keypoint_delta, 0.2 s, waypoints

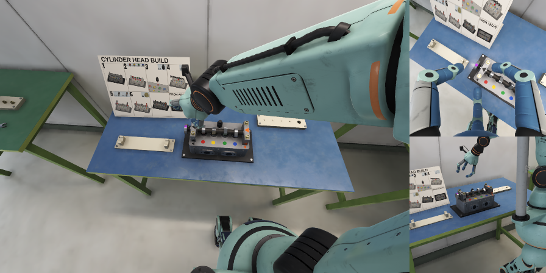R -50 432 345, -29 84 47, 95 31 3, 60, tips 0 -38 146, 33 19 147, -33 19 146. Base. Camera 736, 0 87 49, 100 0 0

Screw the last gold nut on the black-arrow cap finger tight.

done
